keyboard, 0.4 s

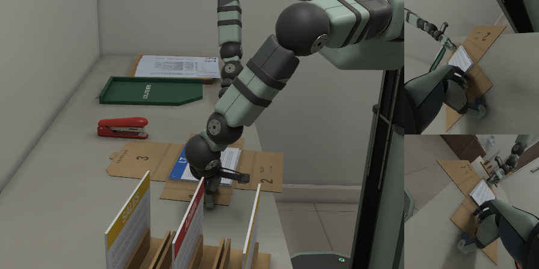R 94 578 1360, -2 100 -10, -16 -10 -98, 30, tips 12 10 91, 13 68 92, 5 37 62, -9 34 56. L 41 578 1023, 0 99 10, -16 10 -98, 30, tips 13 -10 91, 13 -68 91, 5 -37 63, -8 -34 56. Base. Camera 579, 1 38 92, 100 -3 0

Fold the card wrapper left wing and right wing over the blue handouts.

R> a15 r1 s3 q3 L> d6 w6 q3
